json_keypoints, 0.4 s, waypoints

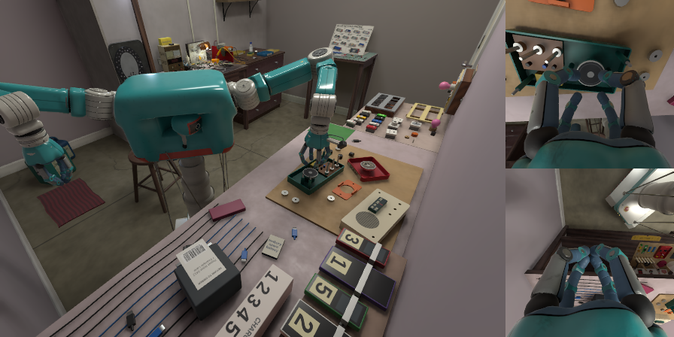R 369 -318 177, 0 1 -100, 3 100 1, 5, tips 0 -9 124, 9 0 124, 0 9 123, -9 0 123. L 338 471 97, 1 -1 -100, 99 -14 1, 39, tips 0 26 123, 27 0 123, 0 -27 123, -26 0 123. Base. Camera 984 138 598, -79 13 -60, 18 98 -2
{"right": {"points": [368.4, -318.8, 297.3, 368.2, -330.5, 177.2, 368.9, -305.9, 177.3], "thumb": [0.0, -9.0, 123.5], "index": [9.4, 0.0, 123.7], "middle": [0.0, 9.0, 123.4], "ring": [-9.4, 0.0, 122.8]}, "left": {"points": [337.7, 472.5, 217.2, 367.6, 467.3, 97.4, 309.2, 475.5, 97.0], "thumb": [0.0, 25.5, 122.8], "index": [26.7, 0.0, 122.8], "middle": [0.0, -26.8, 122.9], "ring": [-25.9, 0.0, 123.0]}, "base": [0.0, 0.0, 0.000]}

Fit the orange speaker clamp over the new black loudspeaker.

{"right": {"points": [368.7, -318.7, 297.2, 368.4, -330.1, 177.1, 369.1, -306.0, 177.3], "thumb": [0.0, -8.8, 123.4], "index": [9.8, 0.0, 123.4], "middle": [0.0, 9.2, 122.7], "ring": [-9.1, 0.0, 122.6]}, "left": {"points": [374.0, 534.3, 229.3, 393.6, 529.9, 109.4, 355.1, 539.2, 109.3], "thumb": [0.0, 17.4, 122.9], "index": [17.7, 0.0, 122.9], "middle": [0.0, -16.9, 123.0], "ring": [-17.4, 0.0, 123.2]}, "base": [-0.2, 0.0, 0.000]}
